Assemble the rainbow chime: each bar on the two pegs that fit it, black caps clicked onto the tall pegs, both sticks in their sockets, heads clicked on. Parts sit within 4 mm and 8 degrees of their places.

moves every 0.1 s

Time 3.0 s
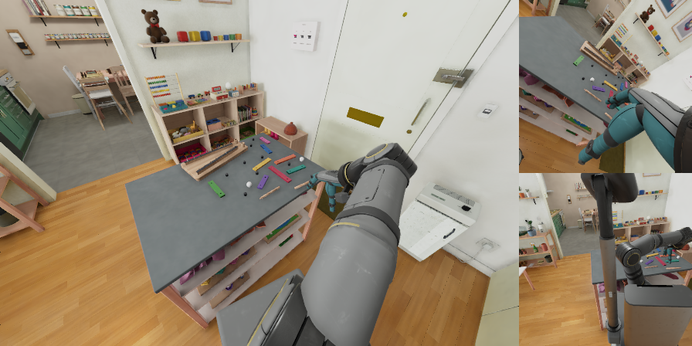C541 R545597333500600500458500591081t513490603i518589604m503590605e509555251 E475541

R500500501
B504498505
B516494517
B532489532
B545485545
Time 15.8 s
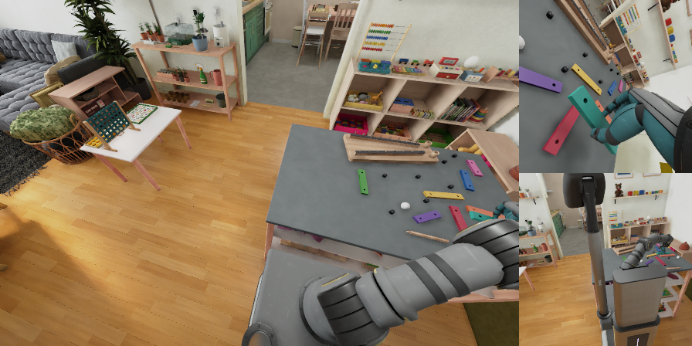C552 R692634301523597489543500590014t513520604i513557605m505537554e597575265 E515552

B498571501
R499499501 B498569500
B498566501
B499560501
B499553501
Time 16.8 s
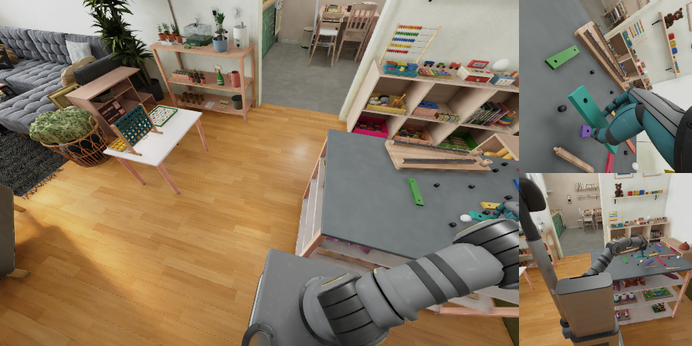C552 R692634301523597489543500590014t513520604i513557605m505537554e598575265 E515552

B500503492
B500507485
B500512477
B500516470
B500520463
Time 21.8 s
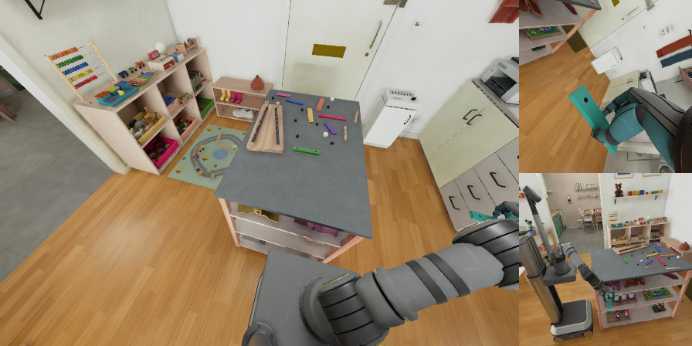C552 R692634302523597489543500590014t513522604i513558605m505537554e597575265 E515552

B492574500
B492575500
B492576500
B491576501
B491575501
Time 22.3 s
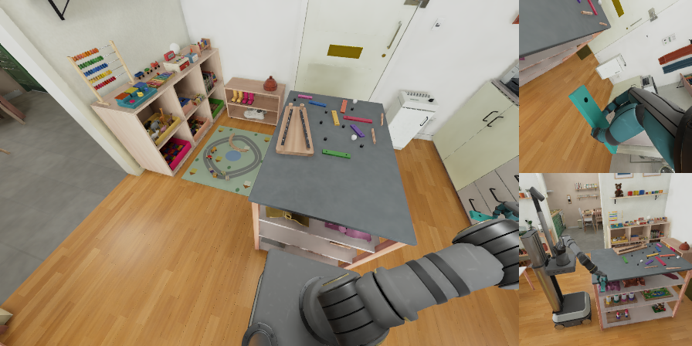C552 R692634301523597489543500590013t513522604i513558605m505537554e597575265 E515552

B492573501
B493571500
B493568500
B493565500
B493560500
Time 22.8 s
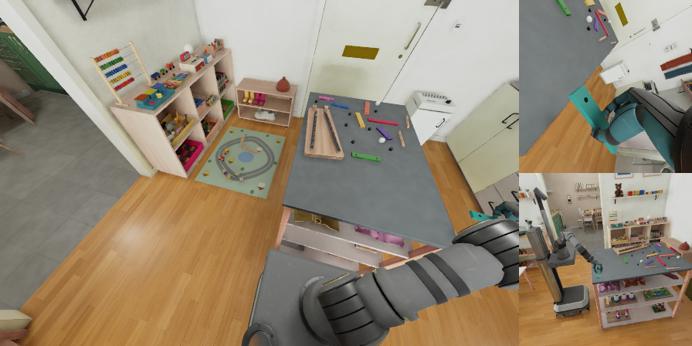C552 R692634301523597489543500590013t513522604i513558605m505537554e597575265 E515552

B494555500
B494549501
B495543501
B496537500
B497530500
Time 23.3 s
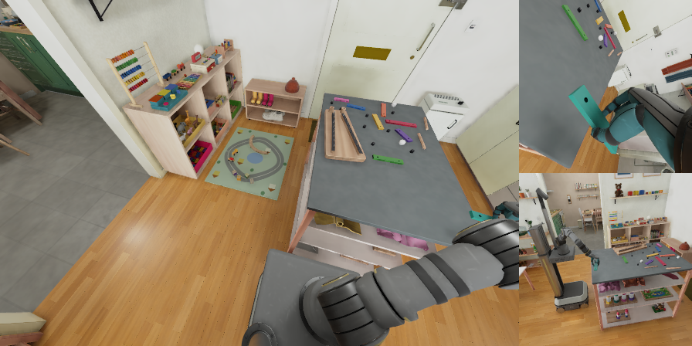C552 R692634301523597489543500590013t513522604i513558605m505537554e597575265 E515552

Rt501506499i500493499 B497522500
B498515500
hold
hold
hold
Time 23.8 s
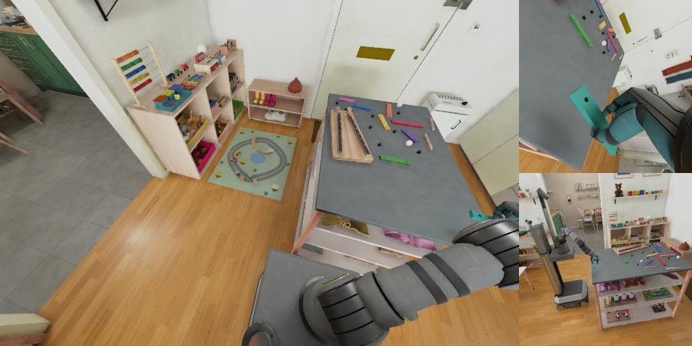C552 R692634301523597489543500590014t513521604i512558605m505537554e597575265 E515552

hold
hold
hold
B500501498
B501505492
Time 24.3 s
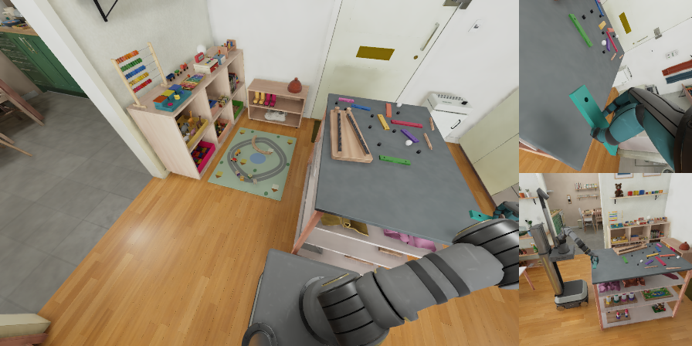C552 R692634301523597489543500590014t513521604i512558605m505537554e597575265 E515552

B501509485
B502514478
B503519470
B504523463
Rt499506499 B504527456
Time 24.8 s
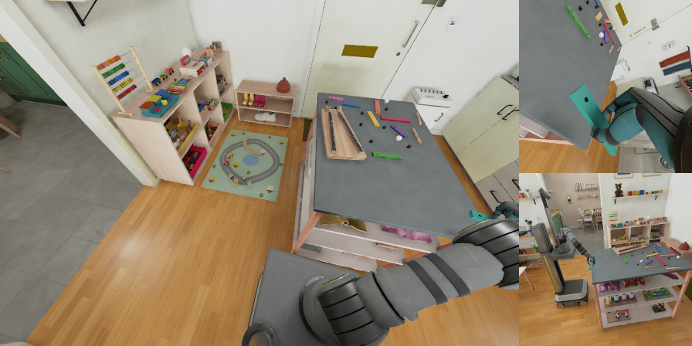C552 R692634301523597489543500590014t513521604i512558605m505537554e597575265 E515552

B505530450
B506534444
B507538439
B508541433
B509544428
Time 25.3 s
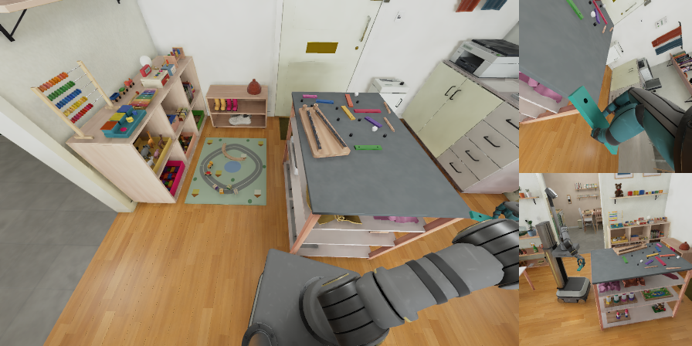C552 R692634302523597489543500590014t512521604i513557605m505537554e597575265 E515552

B509546424
B509549420
B510551417
B511552415
B511553413
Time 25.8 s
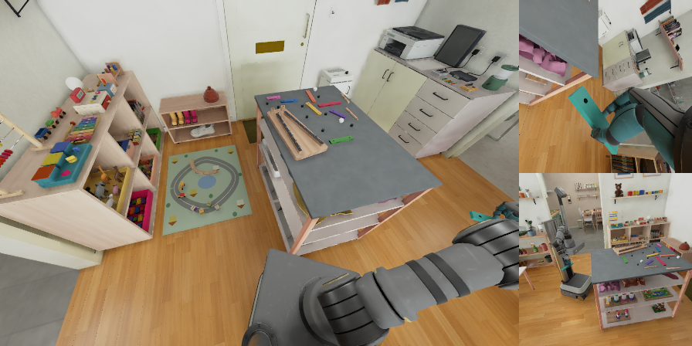C552 R692634302523597489543500590014t512521604i513557605m505537554e597575265 E515552

B511553412
B511554411
B512554411
B512554411
B511553413
